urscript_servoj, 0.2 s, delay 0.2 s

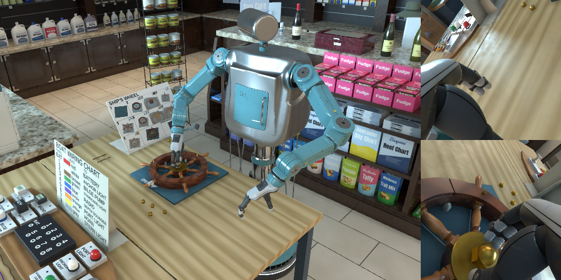R joints 31 40 -48 108 36 -61 17, 451 -158 71, 0 -1 -100, 84 54 -1, 42, tips 15 18 124, 22 75 125, 4 75 125. L joints 48 57 -50 76 82 -50 -25, 539 381 120, 0 0 -100, -86 52 0, 96, tips 15 11 123, 21 -104 125, 4 -104 125. Torso joints 426. Base. Camera 1408 1042 991, -62 -63 -47, -71 71 -3
servoj([0.5354, 0.6984, -0.8406, 1.8826, 0.6250, -1.0593, 0.3031]) # right
rq_move(143) # right
set_thumb([0.015, 0.018, 0.124]) # right
set_index([0.022, 0.075, 0.125]) # right
set_middle([0.004, 0.075, 0.125]) # right
servoj([0.8370, 0.9897, -0.8682, 1.3331, 1.4385, -0.8810, -0.4330]) # left
rq_move(0) # left
set_thumb([0.015, 0.011, 0.123]) # left
set_index([0.021, -0.104, 0.125]) # left
set_middle([0.004, -0.104, 0.125]) # left
set_torso([0.426])
set_base([0.000, 0.000, 0.0000])

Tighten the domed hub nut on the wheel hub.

servoj([0.8036, 0.7072, -1.0042, 1.5383, 1.4615, -1.0596, -0.8712]) # right
set_thumb([0.015, 0.017, 0.124]) # right
set_index([0.022, 0.076, 0.125]) # right
servoj([0.8377, 0.9898, -0.8680, 1.3323, 1.4392, -0.8817, -0.4340]) # left
set_middle([0.004, -0.105, 0.125]) # left
